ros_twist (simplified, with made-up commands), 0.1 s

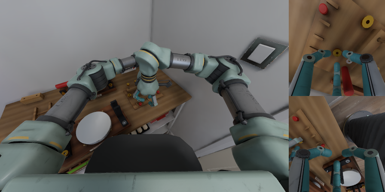R 403 -23 155, 0 0 -100, -87 48 0, 28, tips 0 -22 132, 19 11 132, -19 11 132. L 596 -10 53, -1 0 -100, 0 100 0, 35, tips 0 25 146, 22 -13 147, -22 -12 147. Base. Camera 105 -3 555, 64 -1 -77, -1 -100 0

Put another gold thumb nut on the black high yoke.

right_twist: {linear: {x: -0.001, y: 0.007, z: 0.001}, angular: {x: 0.00, y: 0.00, z: 0.00}}
right_gripper: {position: 0.028}
right_thumb: {thumb_x: 0.000, thumb_y: 0.000, thumb_z: 0.000}
right_index: {index_x: 0.000, index_y: 0.000, index_z: 0.000}
right_middle: {middle_x: 0.000, middle_y: 0.000, middle_z: 0.000}
left_twist: {linear: {x: 0.005, y: 0.009, z: -0.007}, angular: {x: 0.02, y: -0.03, z: 0.02}}
left_gripper: {position: 0.035}
left_thumb: {thumb_x: 0.000, thumb_y: 0.000, thumb_z: 0.000}
left_index: {index_x: 0.000, index_y: 0.000, index_z: 0.000}
left_middle: {middle_x: 0.000, middle_y: 0.000, middle_z: 0.000}
cmd_vel: {linear: {x: 0.000, y: 0.000}, angular: {z: 0.00}}
